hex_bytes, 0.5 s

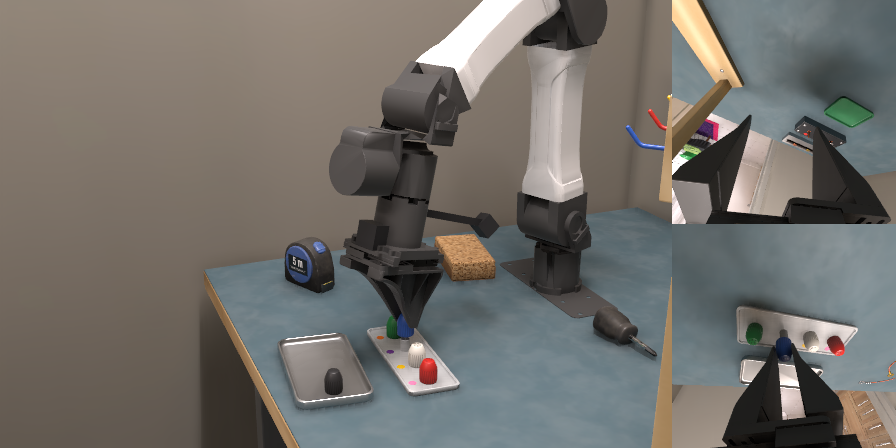R 76 454 942, -19 97 -15, 65 0 -76, 19. L 344 374 425, -37 92 -11, 56 13 -82, 75. Camera 501, -1 34 94, 100 2 0

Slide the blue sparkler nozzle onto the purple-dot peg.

8138078448077EB80CE22800800800800800800000
